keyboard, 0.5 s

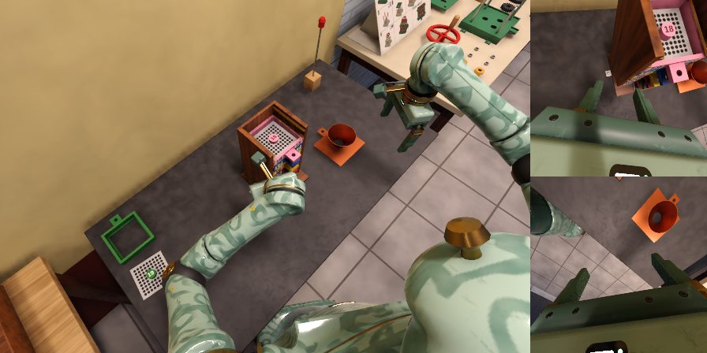R 334 596 456, -1 100 -1, -17 1 99, 110. L -1 675 339, -17 82 55, 94 -4 34, 54. Base. Camera 895, -1 88 47, 100 1 0

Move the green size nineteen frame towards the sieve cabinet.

L> a111 f39 s28 k1 q6 l2
